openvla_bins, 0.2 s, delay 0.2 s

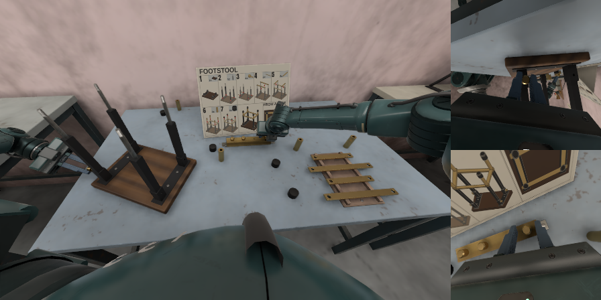R 180 -65 676, 3 15 99, 100 5 -4, 37. L -479 63 532, 83 45 33, 30 -86 41, 16. Base. Head 10 46. Camera 484, 0 -70 -72

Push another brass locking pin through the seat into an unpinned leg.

128 128 128 128 128 128 1 128 128 128 128 128 128 1 128 128 128 128 128
